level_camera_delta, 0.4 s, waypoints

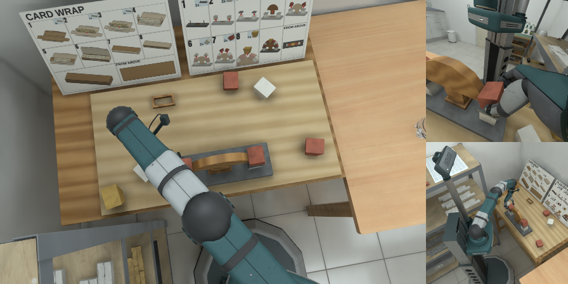R -84 947 131, 50 86 8, 16 0 -99, 44, tips 15 16 124, 21 76 125, 4 76 125. Base. Camera 1087, 1 98 22, 100 -1 0

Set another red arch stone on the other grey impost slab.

R501502500500500500497t500499500i500501500m500501500 B500500500
